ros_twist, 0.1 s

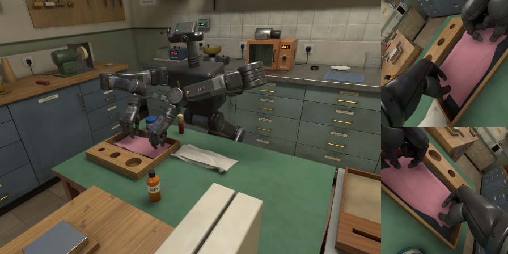R 506 -54 35, 0 0 -100, 97 23 0, 7, tips 15 31 125, 16 62 126, 6 43 74, -10 40 66, -21 39 59. L 521 112 34, 0 1 -100, -93 37 0, 7, tips 15 -31 125, 15 -63 125, 6 -43 74, -10 -40 66, -22 -40 59. Base. Camera 1165 741 556, -73 -52 -45, -56 83 -5

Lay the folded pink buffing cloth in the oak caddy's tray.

right_twist: {linear: {x: 0.000, y: 0.000, z: 0.000}, angular: {x: 0.06, y: 0.03, z: 0.08}}
right_gripper: {position: 0.007}
right_thumb: {thumb_x: 0.000, thumb_y: 0.000, thumb_z: 0.000}
right_index: {index_x: 0.000, index_y: 0.000, index_z: 0.000}
right_middle: {middle_x: 0.000, middle_y: 0.000, middle_z: 0.000}
right_ring: {ring_x: 0.000, ring_y: 0.000, ring_z: 0.000}
right_little: {little_x: 0.000, little_y: 0.000, little_z: 0.000}
left_twist: {linear: {x: 0.000, y: 0.000, z: 0.000}, angular: {x: 0.00, y: 0.00, z: 0.00}}
left_gripper: {position: 0.007}
left_thumb: {thumb_x: 0.000, thumb_y: 0.000, thumb_z: 0.000}
left_index: {index_x: 0.000, index_y: 0.000, index_z: 0.000}
left_middle: {middle_x: 0.000, middle_y: 0.000, middle_z: 0.000}
left_ring: {ring_x: 0.000, ring_y: 0.000, ring_z: 0.000}
left_little: {little_x: 0.000, little_y: 0.000, little_z: 0.000}
cmd_vel: {linear: {x: 0.000, y: 0.000}, angular: {z: 0.00}}
